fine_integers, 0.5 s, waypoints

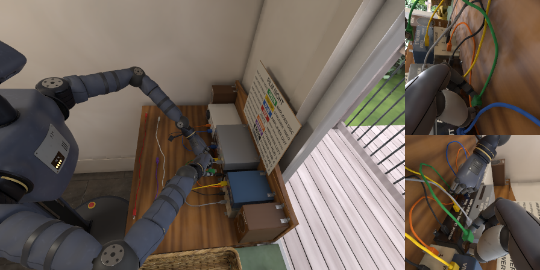R 651 8 139, 65 4 -76, -2 100 4, 7, tips 14 30 124, 15 61 126, 7 45 64, -10 43 57, -22 41 52. L 667 178 14, 63 5 -78, -13 99 -4, 6, tips 14 -31 124, 15 -60 126, 7 -44 65, -10 -41 57, -22 -41 52. Base. Camera 501 -439 870, 14 66 -74, 99 -12 9
65109,834,13913,-106,24378,544,749,1356,3042,12443,1539,6079,12578,688,4503,6352,-997,4285,5666,-2156,4121,5153,66694,17797,1375,-1716,24564,106,561,1369,-3123,12438,1549,-5969,12608,668,-4398,6462,-991,-4138,5728,-2188,-4136,5190,0,0,0

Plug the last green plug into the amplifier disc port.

65122,850,13909,-107,24380,542,0,1483,3863,12235,1670,5116,12293,684,4508,6371,-1005,4292,5653,-2113,4119,5168,67667,17601,3502,-276,24506,-32,0,1622,-4517,12040,1849,-4367,12108,669,-4500,6208,-984,-4281,5551,-2169,-4168,5110,3,0,-2
